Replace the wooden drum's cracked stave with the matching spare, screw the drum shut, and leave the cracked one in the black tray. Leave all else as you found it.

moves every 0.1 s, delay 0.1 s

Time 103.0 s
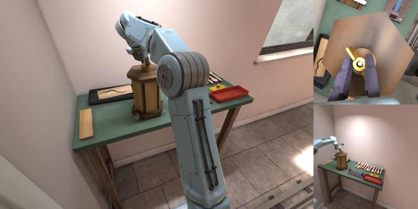C538 R491569416529587541581500442027e515538324 E479538

hold
hold
R500499499
R500499499500500500514
R500495496
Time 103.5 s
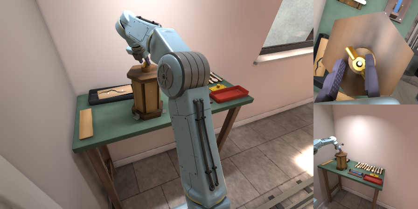C538 R492569415529587541581500442036e515538324 E479538

R499490494500500500535
R499484489
R500480484
R504479477
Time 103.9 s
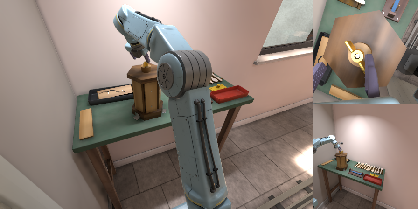C538 R491564412529587541581500442072e515537322 E479538

R509481470
R516484465
R520486462
R521488463
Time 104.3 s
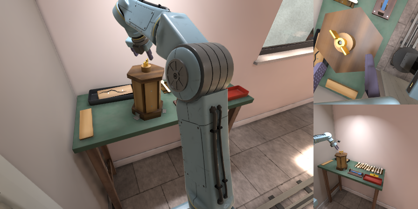C538 R496556398529586541581501442072e519530310 E479538

R518490467
R514493476
R509496485
R504498492
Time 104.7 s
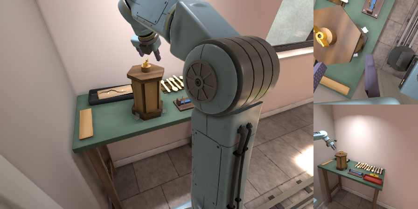C538 R503552386529587541581501442072e525524295 E479538

hold
R500500500
hold
hold
